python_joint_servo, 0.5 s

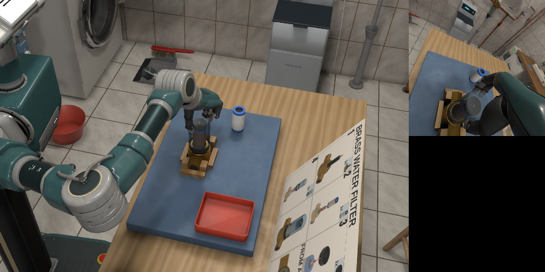R joints 106 29 -89 105 -86 59 -160, 490 92 167, 0 0 -100, 51 86 1, 53, tips 15 12 124, 25 81 126, 6 80 126, -10 43 56, -22 41 51. Torso joints 605. Camera 628 -850 1061, -9 70 -70, 99 15 1
arm.servo_j([1.857, 0.501, -1.560, 1.833, -1.509, 1.031, -2.784])
arm.gripper.move(0.053)
arm.move_thumb(0.015, 0.012, 0.124)
arm.move_index(0.025, 0.081, 0.126)
arm.move_middle(0.006, 0.080, 0.126)
arm.move_ring(-0.010, 0.043, 0.056)
arm.move_little(-0.022, 0.041, 0.051)
torso.move(0.605)

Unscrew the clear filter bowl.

arm.servo_j([2.019, 0.392, -1.690, 1.926, -1.769, 1.226, -1.912])
arm.gripper.move(0.069)
arm.move_thumb(0.015, 0.005, 0.124)
arm.move_index(0.023, 0.089, 0.126)
arm.move_middle(0.006, 0.088, 0.126)
arm.move_ring(-0.010, 0.041, 0.062)
arm.move_little(-0.021, 0.039, 0.056)
